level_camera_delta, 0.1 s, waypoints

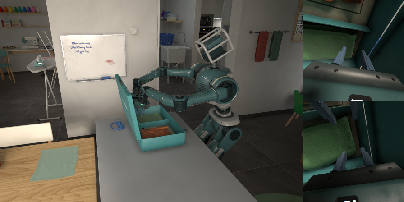R -132 669 1553, -12 94 -31, -94 -21 -28, 44. L -100 670 1458, -26 95 19, -94 -20 -28, 44. Base. Camera 1550, 0 36 93, 100 0 0

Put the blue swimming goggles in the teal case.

R502496500500500499500 L502496500500500499500 B500500500
